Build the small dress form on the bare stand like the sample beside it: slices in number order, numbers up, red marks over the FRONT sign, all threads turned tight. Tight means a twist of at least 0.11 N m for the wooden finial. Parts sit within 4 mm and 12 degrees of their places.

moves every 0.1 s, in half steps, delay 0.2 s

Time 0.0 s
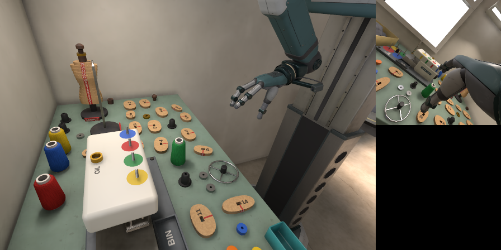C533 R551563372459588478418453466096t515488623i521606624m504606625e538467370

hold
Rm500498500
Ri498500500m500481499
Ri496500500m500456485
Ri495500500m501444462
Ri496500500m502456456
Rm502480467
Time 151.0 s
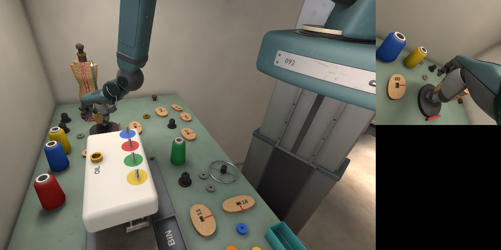C533 R426593391480597511407478528035t515512624i515581625m506543574e491463371

R504552454439550511500
R503548464449544510500
R504542474463532507500
R503524488480518502500
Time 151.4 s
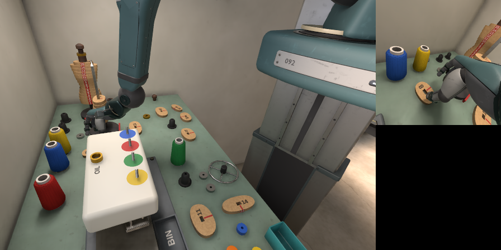C533 R427605380470593477426493567035t515512624i515581625m506543574e488473369

R502510496
hold
R500500500
hold
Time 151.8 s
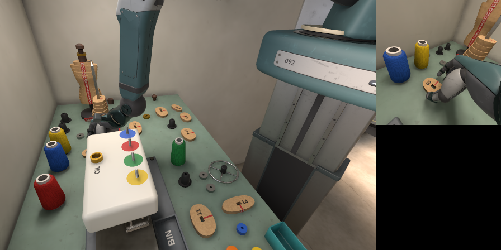C533 R427609377465588469434500575035t515512624i515581625m506543574e487479368

hold
R500498500
hold
R500498500
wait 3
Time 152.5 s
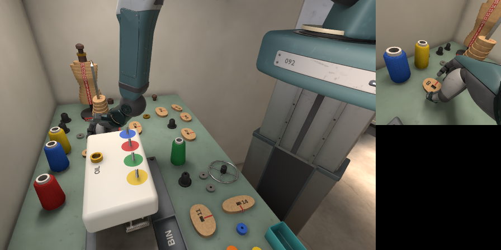C533 R427609377465588469434500575035t515512624i515581625m506543574e487479368

R500512500
R500526500
R500528500
R500522500
R502512500
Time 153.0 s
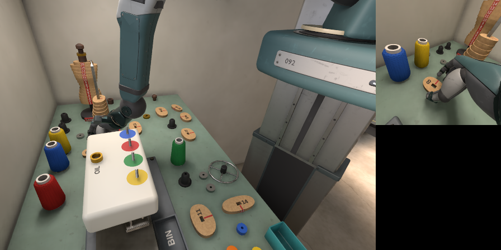C533 R427611377465588469434500575035t515512624i515581625m506543574e487481368

hold
hold
Rt500505500i500495500
hold
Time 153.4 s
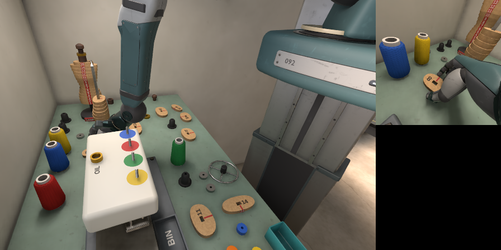C533 R427614377465588469434500575035t515512624i515581625m506543574e487484368

Rt500505500i500495500
Rt500504500i500495500
Rt500504500i500495500
Rt500501500i500498500
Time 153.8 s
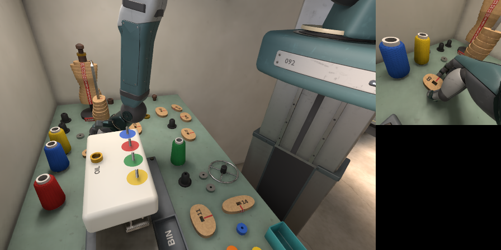C533 R427614377465588469434500575029t515516624i515577625m506543574e488484368

Rt500504499i501495499m500500499
Rt500506499i501494499m500500497
Rt500508499i501493499
Rm500500497
Rm500500497
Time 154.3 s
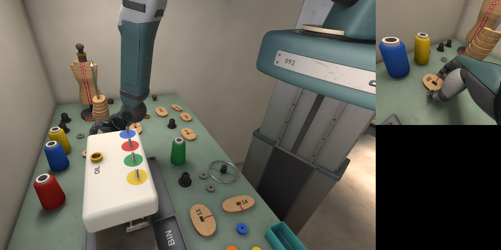C533 R427614377465588469434500575027t515517624i515574625m506543572e488484368

Rm500500497
Rm500500497
R500496500
R506472500504494494500m500500497
R516446501511486485500
R540438505523468470500
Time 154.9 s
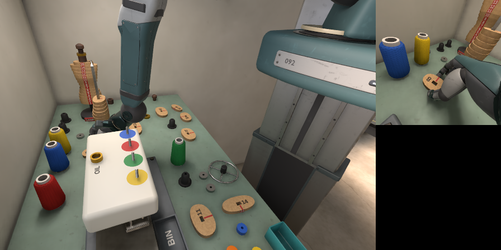C533 R427614377465588469434500575026t515518624i515575625m506543567e487484368

R563444509532452458500t501507499m500501499
R581452515534442453500
R591460522530436450500
R600466530528432450500
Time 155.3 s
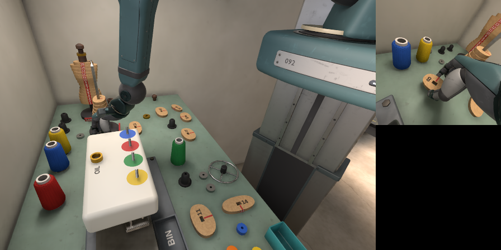C533 R436603379489597478420504560026t515518624i515575625m506544565e489467369

R607470535524430454500
R615472538520428455500
R619476540514426457500
R619484540507424458500
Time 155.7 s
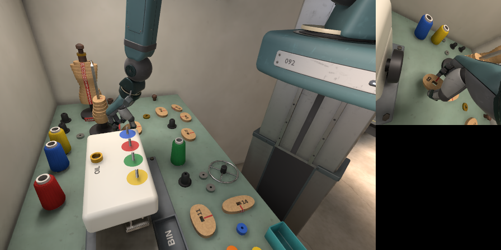C533 R457596385527596502405526520027t515518624i515575625m506544565e494453373

R617492536501422460500
R614500529495422461500
R609506521487422463500
R599512510479424464500
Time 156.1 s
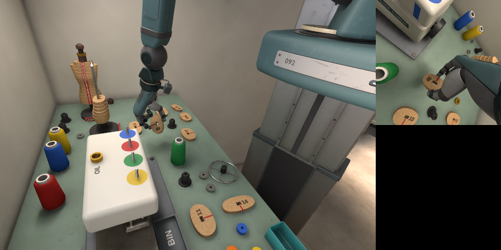C533 R483592393544585529419552473027t515518624i515575625m506544565e500446379

R590518501471426465500
R579522490464428469500
R568524484458430470500t502506500i500493499
R556526477452434472500
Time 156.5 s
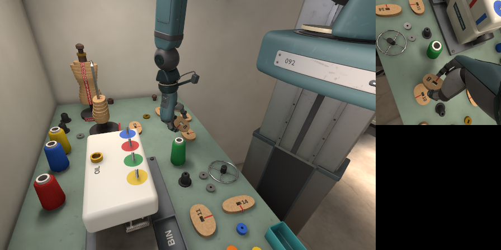C533 R504594396544579543460560431027t515518624i515575625m506544565e503449387

R546528474446438473500
R539538471444442475500
R530548472444450477500
R518558477457464484500
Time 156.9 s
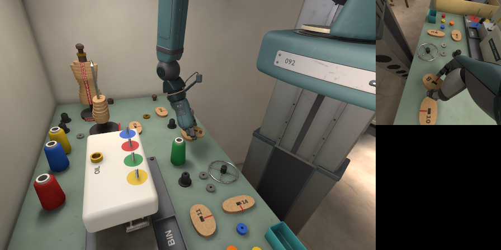C533 R516599392540584536511534407027t516518625i515574625m506544565e502460391

R509560487473480490500
R505548492488492495500
R502530498t499507499
R500514500
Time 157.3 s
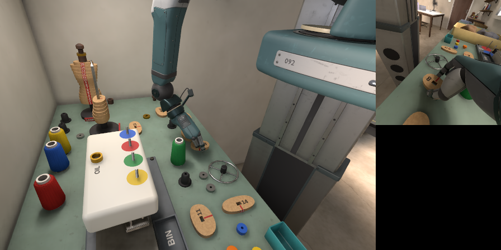C533 R521611387543588519539501408027t517518625i515574625m506544565e499479392

hold
hold
hold
Rt500505499i501495499
Rt500502500i500498500
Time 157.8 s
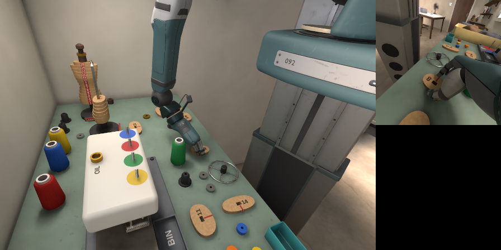C533 R521615387543588519539500408027t516518624i515575625m506544565e499484391

Rt500499500i500501500
Rt500497500i500503500
Rt500495500i500505500
Rt499493500i500507500m500499504
Rt499496500i500505500m500500506
Rm500500506
Rm500500506
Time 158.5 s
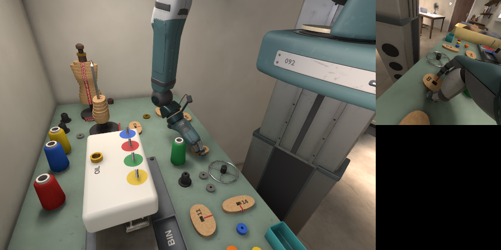C533 R521615387543588519539500408036t515512624i515581625m506544567e499484392

hold
hold
hold
R502480502504504500500
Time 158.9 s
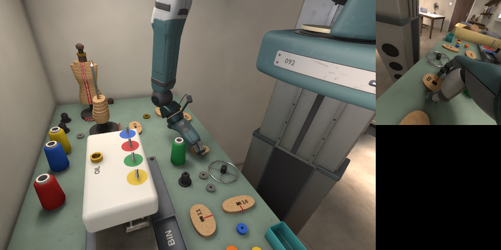C533 R521615387543588519539500408037t515511624i515583625m506544573e499484392

R503464506512512501500
R509464515526528502500
R514474521540546503500
R514480525548558504500
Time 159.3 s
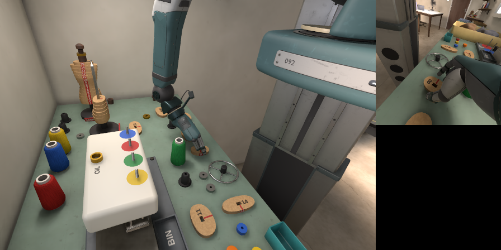C533 R521610388544587521534506406037t515511624i515583625m506544574e499479392

R512482525550564506500
R510480525548568508500
R506480523546568508500
R502478520543570510500
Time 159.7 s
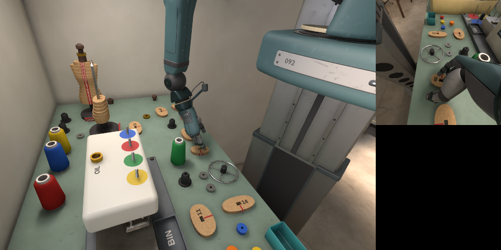C533 R524605393552580529492539408037t515511624i515583625m506544574e504468397

R499478518541572511500
R495476518537572515500
R493474517535572517500
R489472517533572519500
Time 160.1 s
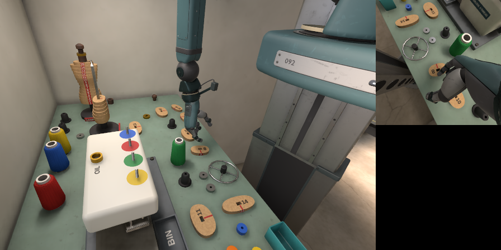C533 R525601397561576524448561440037t515511624i515583625m506544574e510458400

R485472515528572522500
R481472512526574526500
R481474512524574528500
R481474512520574530500
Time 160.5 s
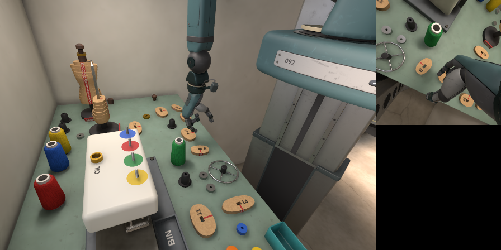C533 R522595400558581509420559490037t515511624i515583625m506544574e515449400

R481476512515574533500i500499500
R483476513513574535500
R487478513511572539500
R491478515507572541500
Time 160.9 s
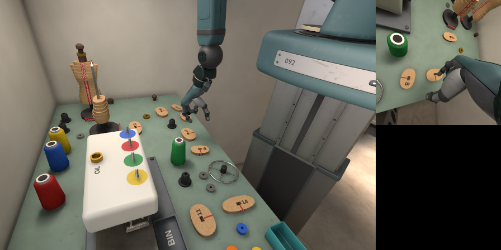C533 R517590402539592494418538543037t515511624i515582625m506544574e519443400

R495478516505570543500
R499476516502568544500
R503474516500566544500
R505476516499554538500
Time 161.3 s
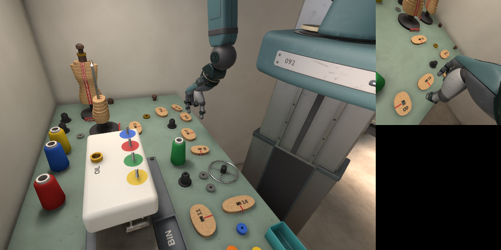C533 R514585405505599486444514581037t515511624i515582625m506544574e522442402

R507480513500540530500
R503488506501522518500
R502496502
hold
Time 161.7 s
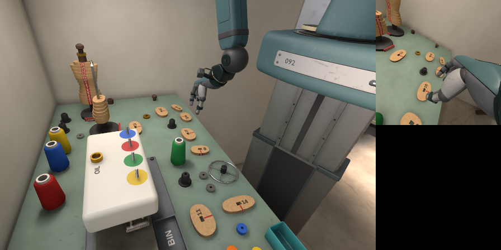C533 R514581408475596490474503596037t515511624i515582625m506544574e524445405

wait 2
B499500501
B491500509
B477500523
B461499538
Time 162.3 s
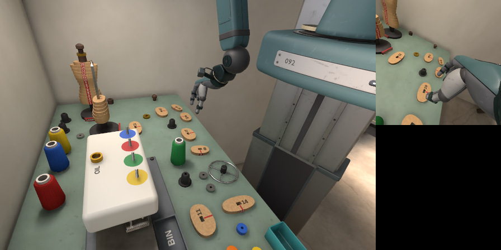C533 R514580408474596490475503597037t515511624i515582625m506544574e524445406

B450498550
R502500502 B444497556
R498500498 B444497555
B450498547
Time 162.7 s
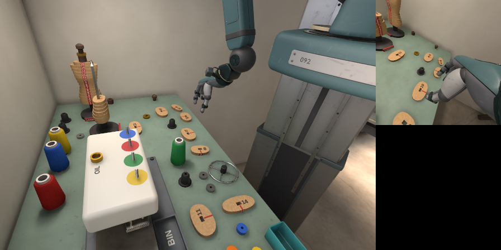C533 R519580412475596488466503594037t515511624i515582625m506544574e530445410

B461498536
B476499523
R498500498 B494500509
B513500505
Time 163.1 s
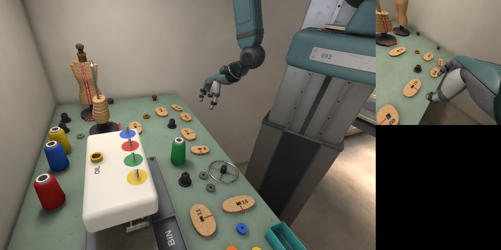C533 R526580418477596484452503588037t515511624i515582625m506544574e536445418

B531500510
B544500517
B549500520
B546501520
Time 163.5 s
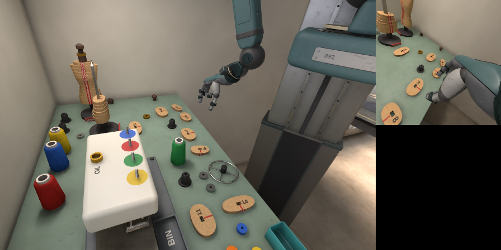C533 R523580413477596484450503587037t515511624i515582625m506544574e534445413

B536500516
B519500508
hold
hold
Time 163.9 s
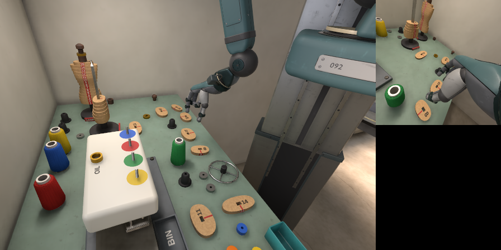C533 R511580391479596483445503584037t515511624i515582625m506544574e522445393

hold
hold
hold
hold
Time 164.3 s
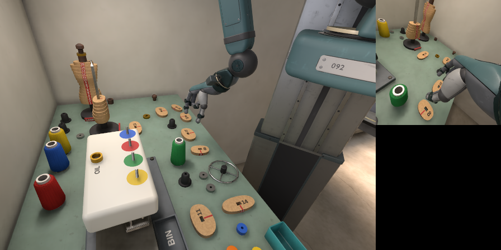C533 R511580391478596482445503584037t515511624i515582625m506544574e521445392

R514530499497514512500
R529564492492530525500
R541596489489544539500
R547612490486548547500
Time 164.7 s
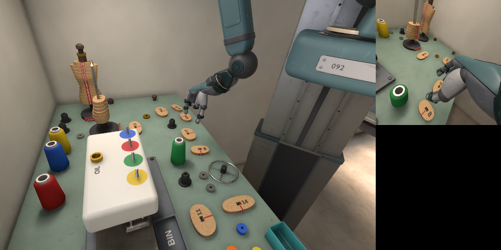C533 R512582391475595483448502585037t515511624i515582625m506544574e520449393

R547606488486542543500
R539586489489530533500
R523550494494518520500
R510518499
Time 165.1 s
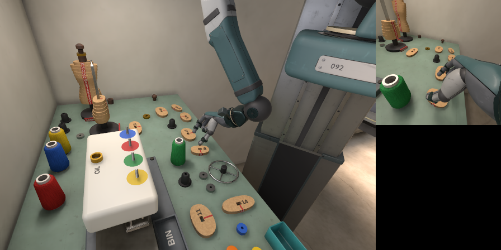C533 R519603388444582487477499597037t515511624i515582625m506544574e518490400

hold
hold
R500512500
R500526500t500505500i500495500
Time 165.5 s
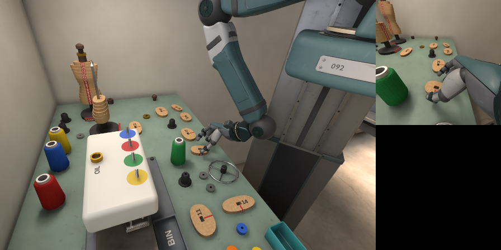C533 R522609387436576490485500599037t515511624i515582625m506544574e521502400

R500530500
R500524500i500495500
Rt500504500i500495500
R500504500t500504500i500495500
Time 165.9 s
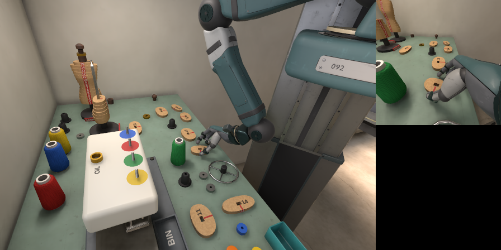C533 R522613387436576490484500599032t515514624i515578625m506544574e522505400

Ri500495500
Rt500500499i501499500
Rt500504499i501495499m500500499
Rt500506499i501493499m500500497
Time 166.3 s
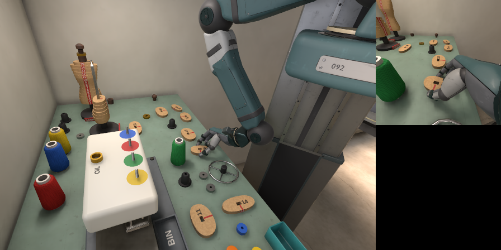C533 R522615387436576490484500599027t515517625i515574626m506544574e522506399

hold
Rt500507499m500500497
Ri500494499m500500497
Rm500500497
Rt500507500m500500497
hold
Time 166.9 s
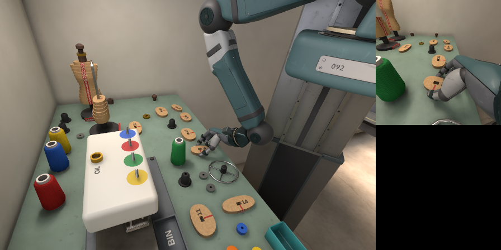C533 R522615387436576490484500599026t515517624i515573625m507544569e522506399

Rm500500497
hold
R498500502503494492500t500505499i501495499m500501498
R496498502506484476500t500503500i500496500m500501500
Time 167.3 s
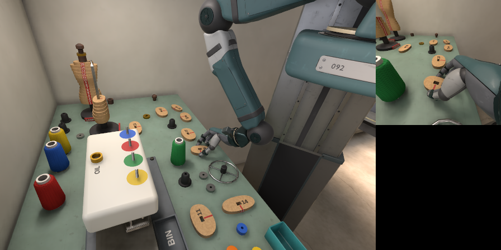C533 R522615387436576490484500599026t515518625i515573625m507544566e522506399

R494498501509472465500m500500501
R492496501513464459500m500500502
R492498499516458457500t499505499i501496499
R492498499517454459500
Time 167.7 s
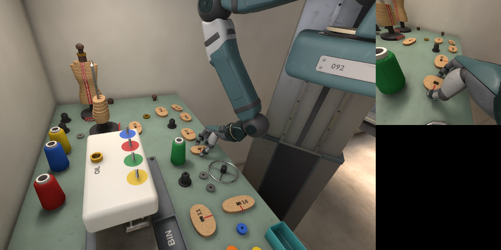C533 R521615388453587486471499596027t517517625i515573626m507544566e520499400

R492498497521450464500t498505499m500500501
R492498497523450470500
R492498495524448472500
R494500496526448476500i500495500
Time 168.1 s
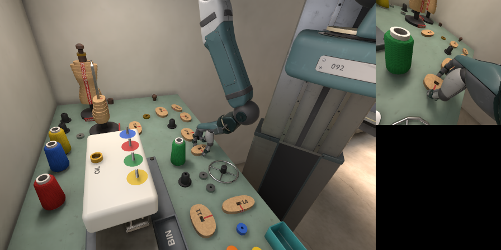C533 R521615388484598488440500580026t516518624i515573625m507544567e517487399

R497500494528448478500t500505499i501494499m500500499
R497500494528448480500t500506499i501493499
R497500494531448485500t500507499i501492499m500500498
R497500492533448487500i500493499m500500498
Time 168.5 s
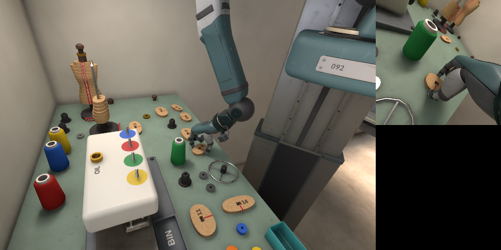C533 R521615387503600505414500552026t515518624i515573625m507544567e515483396

R501502492535450489500
R503504492537450493500
R503504492540452497500
R503504492544454500500
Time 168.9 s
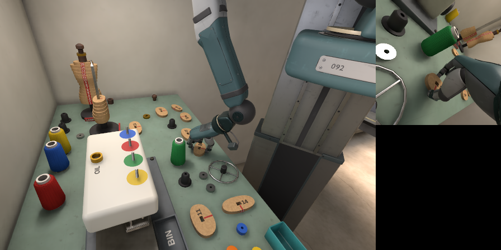C533 R521615387505595531401500517026t515517624i515573625m507544565e512484392

R505504492544458504500
R505506492546464506500
R504502494538472507500
R502496496524484504500
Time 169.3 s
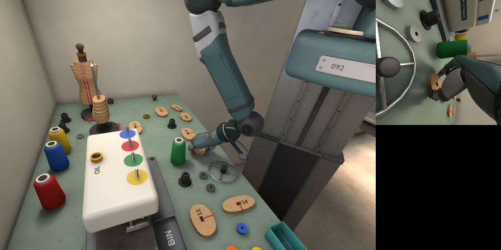C533 R521615387491581558401500485026t515517624i515573625m507544565e511495388

R500480500510494503500
R498460504
R487434511500502502500
R470408526498506504500
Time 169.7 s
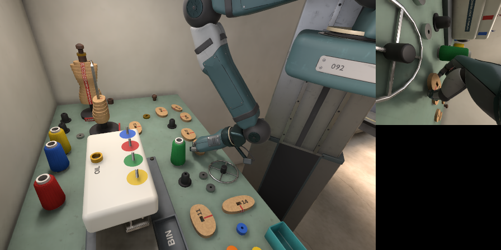C533 R521612386482571568403500474026t515517624i515573625m507544565e511501386

R449394538496508506500
R430396546496508506500
R414406549496506504500
R402414546494502501500
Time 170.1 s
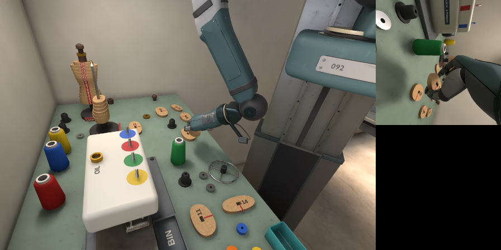C533 R513593392483572568402497478026t515517624i515573625m507544565e510481388

R397418538494500500500
R391420531492498497500
R386422523492496497500
R384424515494494496500
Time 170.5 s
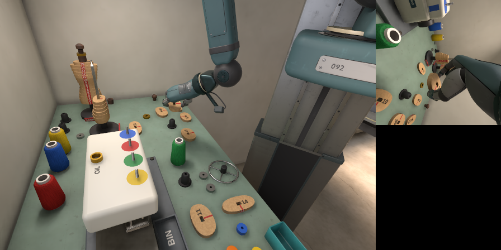C533 R493575401483574565402495480026t515517624i515573625m507544565e514451385

R383426506494492496500
R381426504495492494500
R381430502495492494500
R379432502494494496500
